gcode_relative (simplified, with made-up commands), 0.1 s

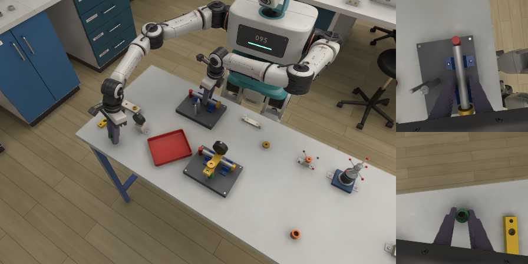R 674 -417 31, 25 -9 -97, -35 -94 0, 26. L 315 -150 62, -1 -17 -99, -100 9 0, 32. Base. Camera 1066 189 959, -51 -26 -82, -46 89 0

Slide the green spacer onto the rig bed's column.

T1 G91 G1 X0.0 Y-0.2 Z3.8 A0.0 B0.0 C0.0 S0.2
T2 G91 G1 X0.0 Y0.0 Z3.5
